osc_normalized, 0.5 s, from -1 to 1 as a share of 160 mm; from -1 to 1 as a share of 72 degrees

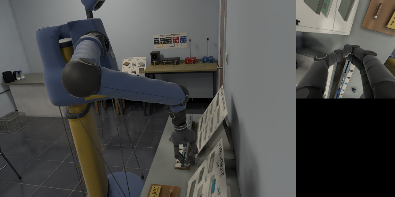R 480 -588 107, 12 -2 -99, -98 16 -12, 0, tips 0 -4 174, 15 4 176, -15 7 177. Base. Camera 272 -1456 798, 5 93 -37, 99 -9 -10

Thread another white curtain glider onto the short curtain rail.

[-0.538, 0.119, -0.222, 0.103, 0.067, 0.385, 1.00, 0.000, 0.000, 0.000, 0.000, 0.000, 0.000, 0.000, 0.000, 0.000, 0.000, 0.000, 0.000]
